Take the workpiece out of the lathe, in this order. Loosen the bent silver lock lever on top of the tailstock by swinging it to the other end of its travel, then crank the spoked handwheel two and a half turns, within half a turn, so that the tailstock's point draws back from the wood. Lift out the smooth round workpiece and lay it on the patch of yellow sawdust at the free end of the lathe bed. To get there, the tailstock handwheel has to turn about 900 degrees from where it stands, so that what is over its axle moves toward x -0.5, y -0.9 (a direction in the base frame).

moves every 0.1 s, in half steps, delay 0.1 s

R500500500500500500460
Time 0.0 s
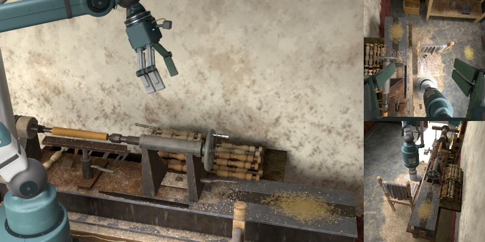C529 R486666612538590477469489406164e306611573

R496506508500500500460
R491516522500500500460
R483528542502500500500
R476540565504500502500
R470548577504500504460
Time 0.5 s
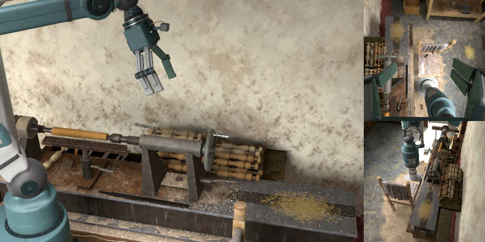C529 R482672620538590477468490406138e308611567

R466554581506502504460
R464554583508502504460
R466554583508500504460
R468556583508500504467
R466556585508500506500
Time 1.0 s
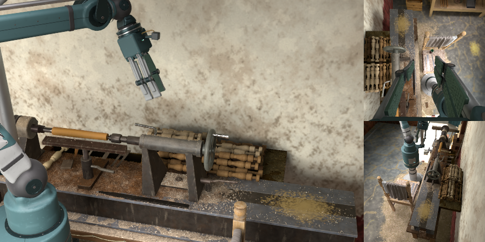C529 R474687643538590479466492406051e319610558

R466554585508500506500
R466554585508502506500
R464554583
R468554583508500506500
R466556583508500506500
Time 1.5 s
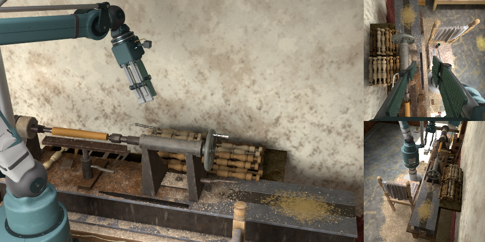C529 R465702666537591481465495407050e334605559

R466554583508502506500
R466554585
R466554583506500506500
R466556585508500506500
R466554585508502506500
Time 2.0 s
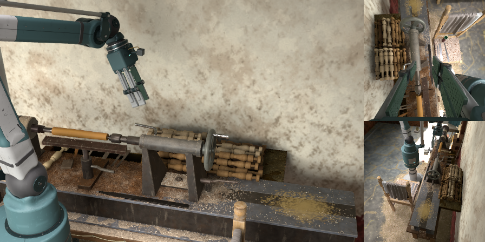C529 R456717689536592483463497407050e350600570

R466554585508502506500
R466554585
R468554583506502506500
R468556585506502506500
R476566575506500506500
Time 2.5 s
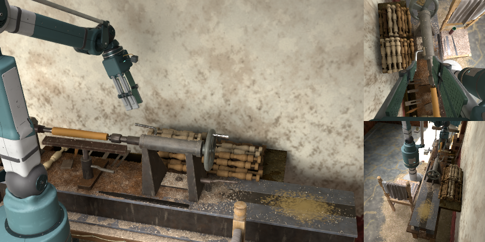C529 R447732712534593485461500408050e362598590

R488580558506500506500
R505588534
R520590509504502504500
R526578495
R522562493
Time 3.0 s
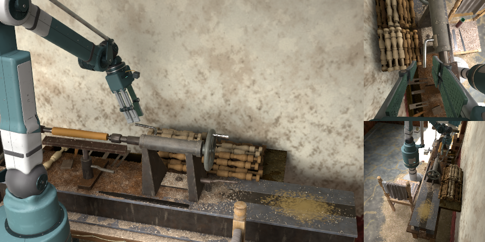C529 R450755719533594487460502408050e371599609

R516548496
R514538496
R508522496
R504508500
hold
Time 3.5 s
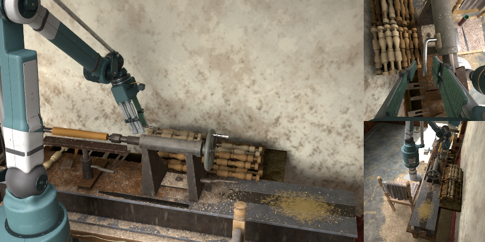C529 R453764718532594488460502408050e374599615

R498500500
hold
R500500500
R500500500500500500460
R500500500500500500460
R500500500500500500460
hold
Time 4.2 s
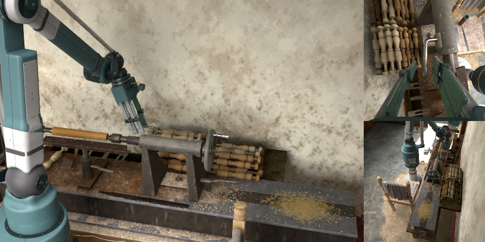C529 R453764718532594488460502408050e374599615

R500500500500500500460
R500500500500500500468
hold
hold
R502498504500498502500
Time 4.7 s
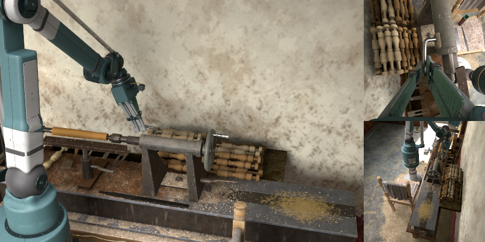C529 R452764718532594488460502408010e374599615

R500496500500496506500
R500492496502492510500
R498486492502486518500
R498478488503480524500
R500474486503478526500
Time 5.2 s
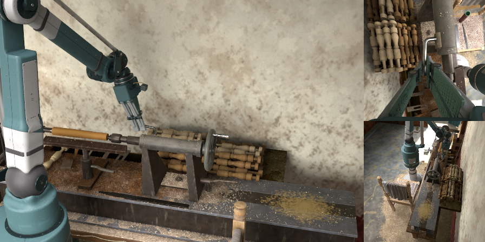C529 R452762717521597490464499407010e374599611

R500474484503478522500
R502474484500478518500
R504474484498478516500
R508474484498478514500
R510474484500476512500
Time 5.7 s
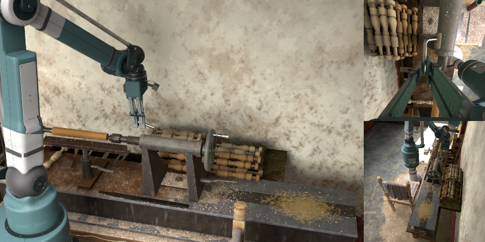C529 R452757715498600495480494402011e376599610

R512474484502476512500
R514474484502476512500
R516476484502476510500
R518478484504476508500
R520480483506476506500
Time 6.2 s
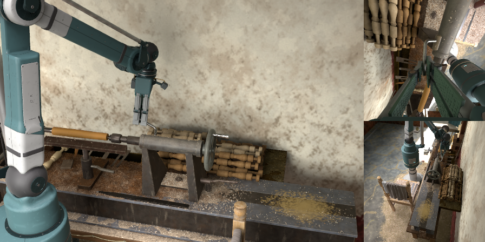C529 R454752712483598495497494400012e379599611

R522480483506478506500
R522482483506478506500
R524484483508478504500
R526486485510478504500
R528488485510478502500
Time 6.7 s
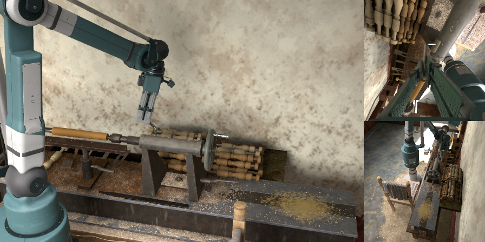C529 R458748709475597497513500401012e381600612

R530490485512480502500
R530492485512480500500
R530494485514482500500
R530498487512484498500
R526500487512488498500
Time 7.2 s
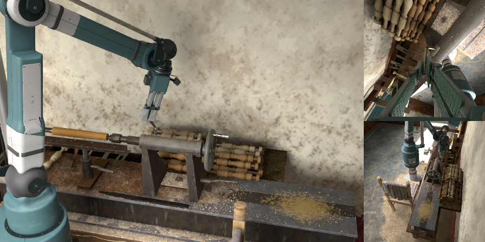C529 R464745708471596502527510404013e382600611

R520504489508490498500
hold
hold
R510506492504498496532
hold
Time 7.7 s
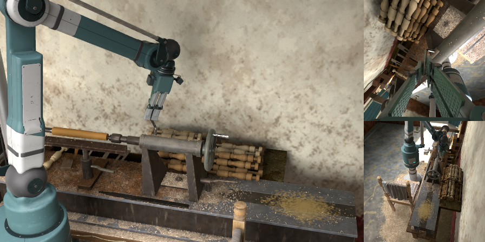C529 R466744707471596504531513406012e382600610

hold
hold
hold
hold
R500500500500498500505
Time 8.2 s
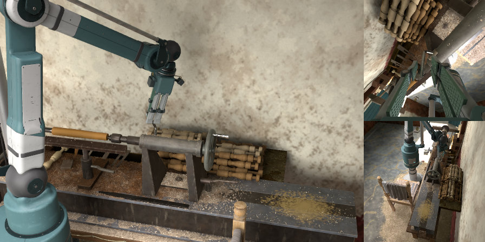C529 R467745706472596505532514406045e382599610

R506492498500500500500
R514478498502504500500
R528458493504510500500
R544442489506514500500
R559440480508516498500
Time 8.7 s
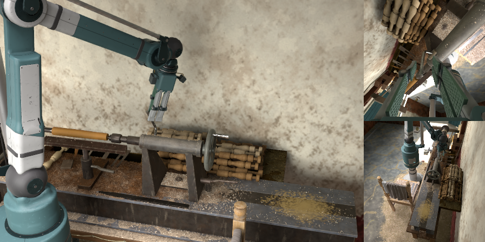C529 R471738705472596508527516405050e380599607

R573452472508518498500
R583472462508520498500
R587492456508520498500
R587504452508520498500
R589508450506518498500
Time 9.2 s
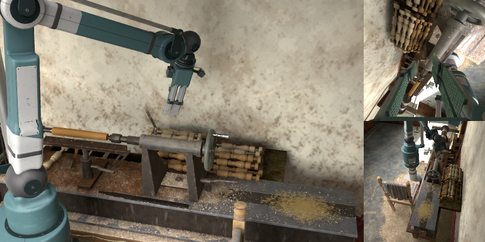C529 R492729695475595521511524403050e383599605

R589508450506518498500
R589510450506518496500
R589510450504520496500
R589510452504520496500
R589508450506518496500
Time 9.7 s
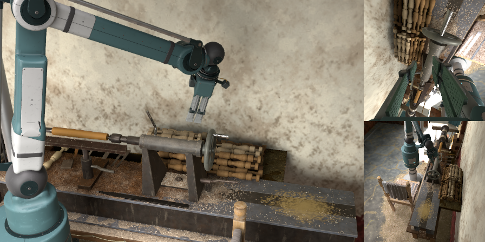C529 R516731681480593531494531405050e394601605

R589508450506518496500
R589512452504520496500
R587518456504520498500
R565538474504514498500
R534566503502508496500
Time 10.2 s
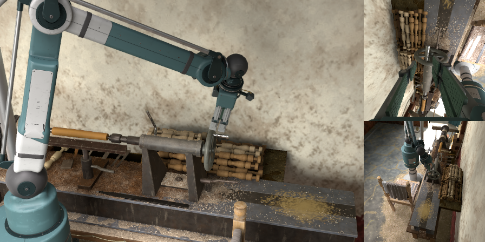C529 R539735668487591540478537410050e407604604

R509572522500506496500
R499560524
R495544520
R496536516
R496524510
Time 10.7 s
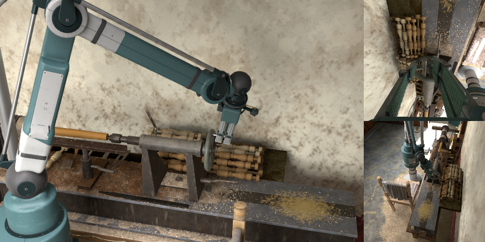C529 R541751673489590541476538411050e414607607

hold
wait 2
R500500500500500500460
R500500500500500500460
R500500500500500500460
hold
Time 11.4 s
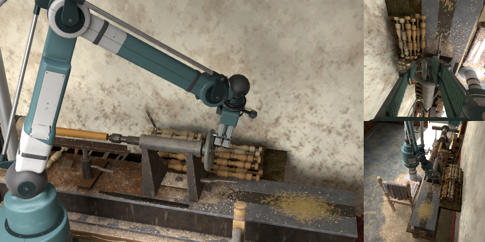C529 R541753674489591541476538410050e415607608

hold
R500500500500500500464
hold
hold
hold
R498500492
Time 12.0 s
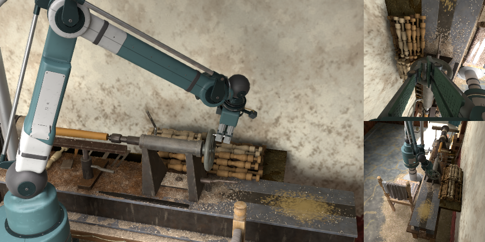C529 R541753674489591541476538410013e415607608

R495502478
R489510458
R486520442
R484538434
R484556436
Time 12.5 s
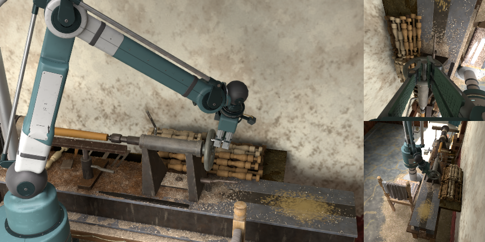C529 R538757662490590542477539411014e414606604

R489572452
R493582470
R498586494
R502584512
R509576534
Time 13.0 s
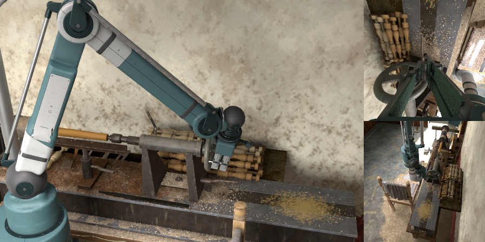C529 R536779657490590542476539411013e426612605

R513566554
R518548572
R520526585
R523498591
R522472589
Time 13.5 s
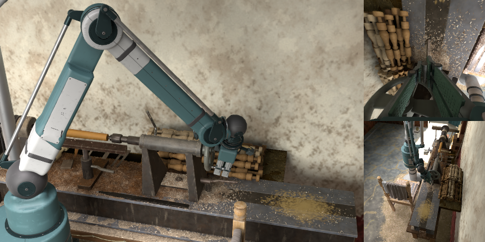C529 R541792675489591541476537410013e438619615

R518450578
R516432566
R511420548
R507412528
R502410506
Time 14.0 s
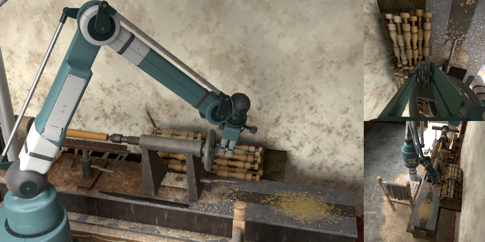C529 R545775691489591540476536410014e432616618

R498410488
R491418466
R487428448
R482446430
R480466419
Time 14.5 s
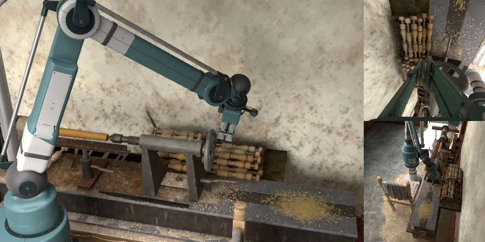C529 R543754682490590542476539411014e418609610

R478494413
R480516413
R480536421
R482554428
R487570446
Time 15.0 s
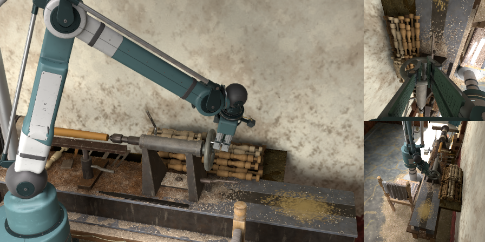C529 R537759660490590543477540411014e414607604

R491580464
R498584486
R502586506
R507580528
R513570548
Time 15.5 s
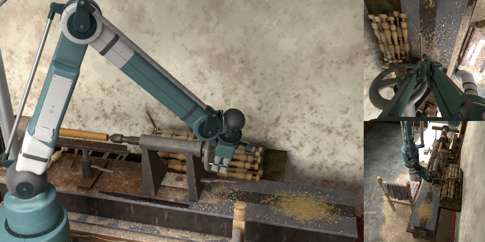C529 R536782658490590542476539411013e428613606

R518552566
R520532579
R522508587
R523484591
R520458583
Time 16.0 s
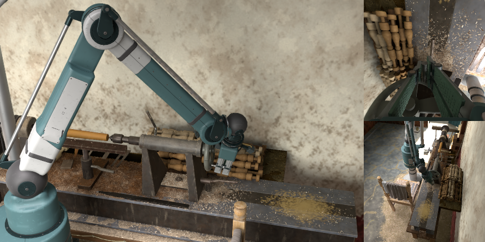C529 R542790678489591540476537410013e438619616

R518440572
R513428554
R509416536
R504410514
R500410496
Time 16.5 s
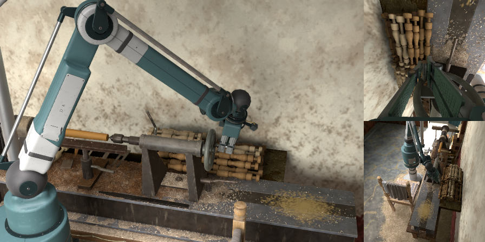C529 R545771691490591540476537410014e430615618

R493416472
R489424454
R484442436
R482460422
R480484415
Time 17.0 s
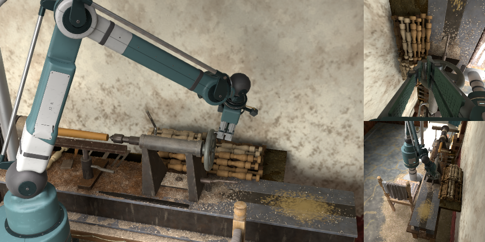C529 R542753679490590542476539411014e416608609

R478510411
R480534417
R482552424
R486568442
R491578458
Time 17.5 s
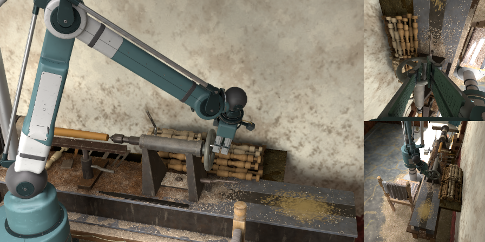C529 R536762658490590543477540411014e415607603

R495584480
R500586500
R505582522
R511574542
R514558558
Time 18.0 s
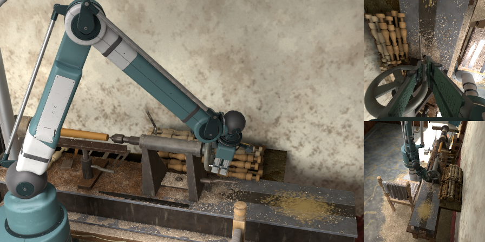C529 R537784660489591541476537410013e431614607

R516540568
R516518562
R511500548
R507490528
hold
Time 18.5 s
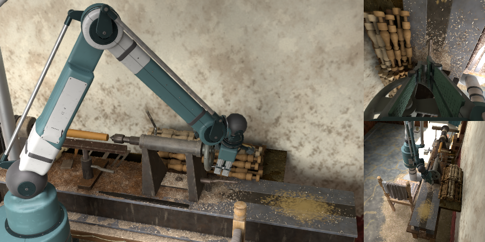C529 R540791673490591540476537410013e438619614

R500488504
hold
R500488500
R500488500500500502531
hold
hold
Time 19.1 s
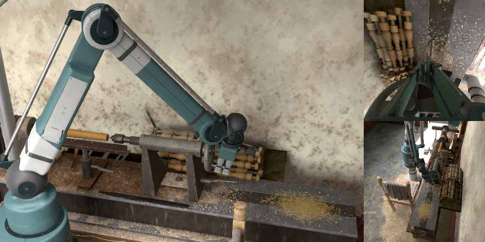C529 R540791673490591541476537410013e438619614

hold
hold
hold
hold
R500490494
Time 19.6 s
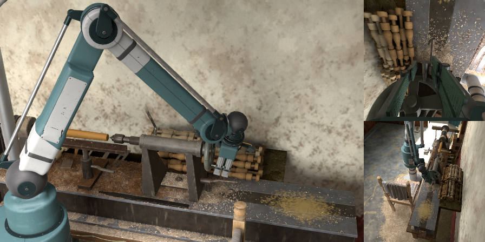C529 R540790673489591541476537410044e437618614

R502474486
R505450476
R511430466
R511414458
R511410454
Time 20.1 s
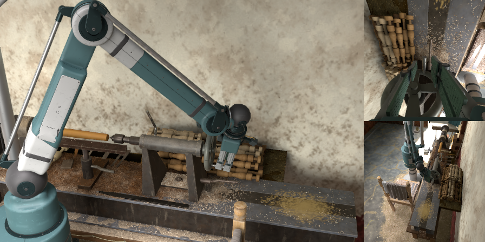C529 R542775666489591541476537410044e428613608

R509408454
R511406454
R507406456
R499406458
R477410467500502498500
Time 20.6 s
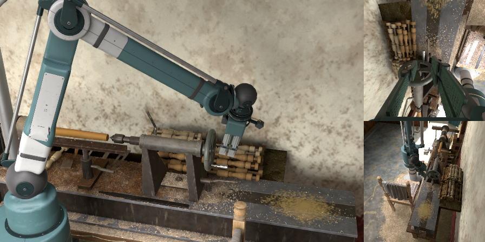C529 R544748653489591541476537410044e413606602

R451420481498502496509
R426438498498502494500
R410462512
R399480525500502496500
R399488531498502496500
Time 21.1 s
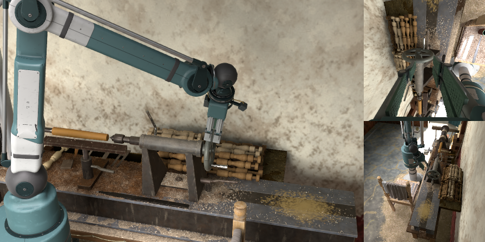C529 R524734654494592539476537410053e385599598

R397490533498500496500
R401494533500500498500
R399494531500502498500
R401494533500502498500
R399492533500500498500
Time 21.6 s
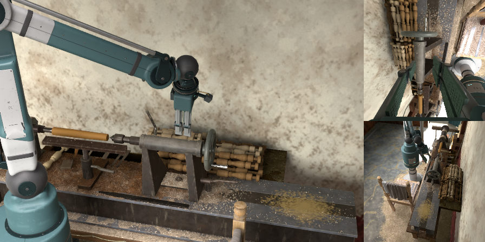C529 R496732664499593536476535410053e357598592

R401494533500500498500
R399496533500502498500
R401496535498502498500
R399496537498500500500
R401498537498500500500
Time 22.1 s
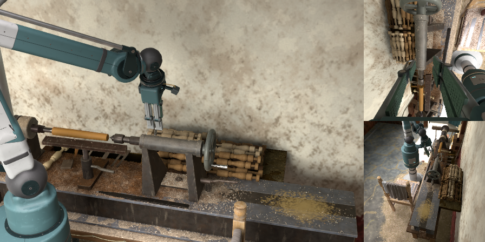C529 R469730673504595532476532409053e334602578

R401500539498500500500
R401500541498498502500
R405502541498498502500
R409502539498500504500
R411504540498500504500
